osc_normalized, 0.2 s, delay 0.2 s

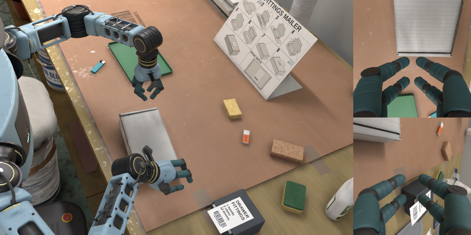R 524 -194 122, 72 14 -68, 68 5 73, 19, tips 18 -18 131, 19 17 131, -19 18 131, -19 -17 131. L 499 141 150, 2 0 -100, -100 -4 -2, 9, tips 19 13 131, 19 -12 130, -19 -11 130, -19 12 130. Base. Camera 270 -739 1061, 24 62 -75, 96 -28 8

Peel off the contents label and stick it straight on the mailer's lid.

[0.041, -0.251, -0.082, 0.023, -0.298, 0.009, 0.64, 0.000, 0.000, 0.000, 0.000, 0.000, 0.000, 0.000, 0.000, 0.000, 0.000, 0.000, 0.000, 0.000, 0.000, 0.000, 0.000, 0.000, 0.000, 0.77, 0.000, 0.000, 0.000, 0.000, 0.000, 0.000, 0.000, 0.000, 0.000, 0.000, 0.000, 0.000, 0.000, 0.000, 0.000]
